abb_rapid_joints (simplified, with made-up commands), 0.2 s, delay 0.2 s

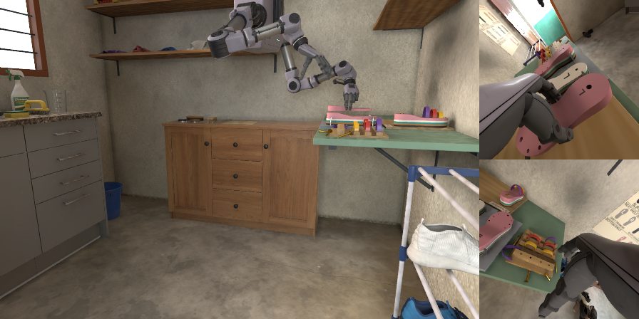R joints 0 59 127 -135 77 -148, 411 -306 1101, 0 0 -100, 100 0 0, 96, tips 15 -12 123, 26 105 124, 5 106 125, -16 106 122, -40 102 103. L joints 9 6 105 42 -96 -59, 455 204 947, 1 -1 -100, -35 94 -1, 55, tips 15 -10 125, 23 -78 125, 5 -82 125, -12 -43 56, -28 -40 51. Torso joints 588. Base. Camera 822 -1678 1049, -48 85 -22, 87 49 0
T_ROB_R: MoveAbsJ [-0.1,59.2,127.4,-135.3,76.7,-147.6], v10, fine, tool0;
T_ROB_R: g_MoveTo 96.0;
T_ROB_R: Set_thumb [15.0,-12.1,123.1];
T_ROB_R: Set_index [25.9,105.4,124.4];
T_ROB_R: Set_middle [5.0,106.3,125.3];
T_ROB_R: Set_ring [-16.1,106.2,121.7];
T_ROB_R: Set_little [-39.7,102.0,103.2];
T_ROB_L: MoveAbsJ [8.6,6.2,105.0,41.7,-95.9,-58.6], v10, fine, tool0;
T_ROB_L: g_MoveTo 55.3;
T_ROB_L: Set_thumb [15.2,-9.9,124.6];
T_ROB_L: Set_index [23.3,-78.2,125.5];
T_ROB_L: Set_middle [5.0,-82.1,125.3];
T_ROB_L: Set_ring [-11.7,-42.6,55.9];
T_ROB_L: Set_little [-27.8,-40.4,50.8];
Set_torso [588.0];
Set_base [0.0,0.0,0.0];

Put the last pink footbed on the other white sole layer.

T_ROB_R: MoveAbsJ [0.0,58.2,127.7,-135.8,77.3,-147.7], v300, fine, tool0;
T_ROB_R: Set_thumb [15.0,-12.0,123.1];
T_ROB_L: MoveAbsJ [8.6,6.8,105.2,42.1,-95.9,-58.5], v300, fine, tool0;
T_ROB_L: g_MoveTo 40.3;
T_ROB_L: Set_thumb [16.1,-31.3,121.4];
T_ROB_L: Set_index [22.4,-68.2,124.2];
T_ROB_L: Set_middle [5.0,-71.0,123.0];
T_ROB_L: Set_ring [-11.6,-42.6,55.8];
T_ROB_L: Set_little [-27.4,-39.7,51.3];
Set_base [10.0,-60.9,-7.2];
